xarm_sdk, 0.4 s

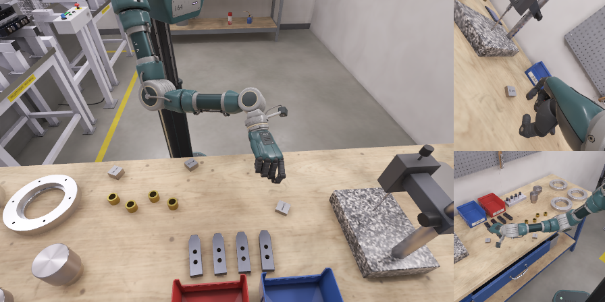R 652 -218 978, 17 -32 -93, 88 -38 29, 28, tips 16 18 106, 17 77 107, 6 44 74, -10 41 66, -21 39 59. Camera 834 -597 1506, -46 52 -72, 75 66 -1
arm.set_servo_cartesian([652.1, -218.0, 978.2, 163.0, 12.6, 63.2])
arm.set_gripper_position(244)
arm.move_thumb(15.9, 17.6, 106.3)
arm.move_index(16.6, 76.6, 107.5)
arm.move_middle(6.4, 43.6, 73.9)
arm.move_ring(-10.0, 40.7, 66.2)
arm.move_little(-21.0, 39.4, 59.4)

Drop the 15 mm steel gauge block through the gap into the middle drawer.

arm.set_servo_cartesian([710.4, -225.7, 977.4, 170.8, 23.4, 77.6])
arm.move_thumb(15.8, 17.2, 106.0)
arm.move_index(16.5, 76.7, 107.4)
arm.move_middle(6.4, 43.9, 73.2)
arm.move_ring(-10.0, 40.7, 66.4)
arm.move_little(-21.4, 39.4, 58.7)
